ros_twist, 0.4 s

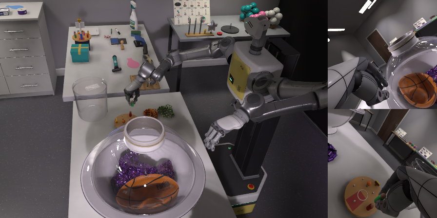R 722 -133 115, 3 1 -100, 94 35 4, 3, tips 16 36 134, 17 62 136, 7 48 68, -11 47 60. L 505 552 396, 39 15 -91, -85 -31 -42, 8, tips 17 -38 134, 25 -62 136, 7 -63 135, -12 -64 131. Base. Camera 908 1290 1204, -21 -76 -62, -97 23 5

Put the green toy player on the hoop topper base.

right_twist: {linear: {x: 0.032, y: 0.192, z: -0.067}, angular: {x: -0.01, y: -0.01, z: 0.30}}
right_gripper: {position: 0.000}
right_thumb: {thumb_x: 0.000, thumb_y: 0.000, thumb_z: 0.000}
right_index: {index_x: 0.000, index_y: -0.003, index_z: -0.003}
right_middle: {middle_x: 0.000, middle_y: 0.000, middle_z: 0.000}
right_ring: {ring_x: 0.000, ring_y: 0.000, ring_z: 0.000}
left_twist: {linear: {x: 0.000, y: 0.000, z: 0.000}, angular: {x: 0.00, y: 0.00, z: 0.00}}
left_gripper: {position: 0.008}
left_thumb: {thumb_x: 0.000, thumb_y: 0.000, thumb_z: 0.000}
left_index: {index_x: 0.000, index_y: 0.000, index_z: 0.000}
left_middle: {middle_x: 0.000, middle_y: 0.000, middle_z: 0.000}
left_ring: {ring_x: 0.000, ring_y: 0.000, ring_z: 0.000}
cmd_vel: {linear: {x: 0.000, y: 0.000}, angular: {z: 0.000}}
